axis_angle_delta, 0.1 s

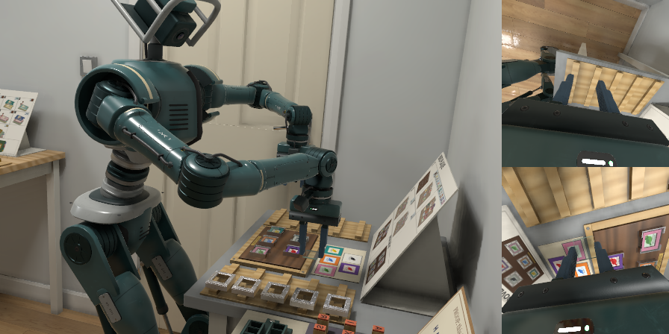R 494 -103 855, 1 0 -100, -100 1 -1, 33. L 358 296 907, 0 1 -100, 100 1 0, 43. Base. Camera 648 -1158 1282, -28 93 -22, 95 30 6

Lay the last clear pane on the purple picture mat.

right position: -3.4 3.9 -0.5; rotation: -0.13 0.12 0.98 0.4; gripper: 2.7
left position: 0.0 0.0 0.0; rotation: -0.95 -0.20 0.24 0.1
